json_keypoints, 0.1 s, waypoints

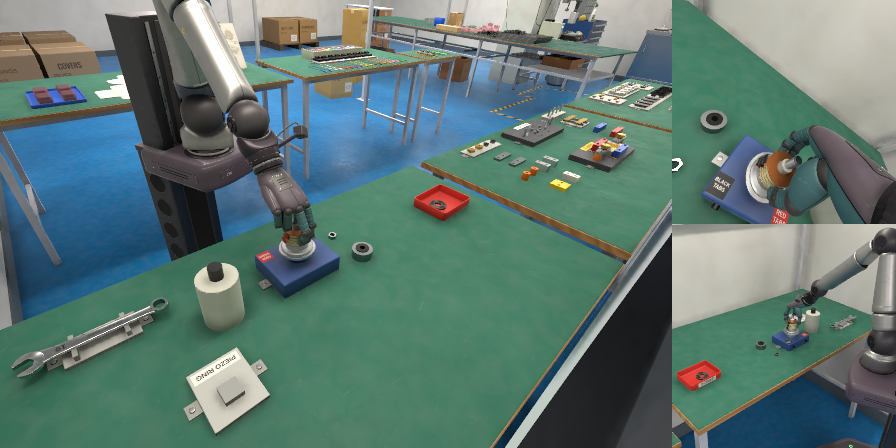R 484 -196 108, 1 4 -100, 93 -38 0, 46, tips 16 16 124, 24 78 126, 6 76 125, -10 42 56, -22 42 51. Base. Camera 810 -679 542, -35 74 -58, 89 46 4
{"arm": {"points": [482.5, -200.0, 228.3, 453.8, -183.3, 108.4, 514.6, -208.1, 108.4], "thumb": [15.8, 16.2, 124.1], "index": [24.1, 77.6, 125.6], "middle": [6.2, 76.2, 125.0], "ring": [-10.1, 42.0, 56.3], "little": [-21.9, 41.8, 50.6]}, "base": [0.0, 0.0, 0.000]}

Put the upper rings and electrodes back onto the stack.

{"arm": {"points": [482.2, -200.0, 228.1, 445.4, -179.9, 108.3, 522.5, -211.4, 108.2], "thumb": [15.8, 8.2, 124.1], "index": [24.1, 86.6, 125.6], "middle": [6.2, 86.5, 124.9], "ring": [-10.1, 39.0, 59.3], "little": [-20.9, 39.8, 55.6]}, "base": [-0.2, 0.1, 0.000]}
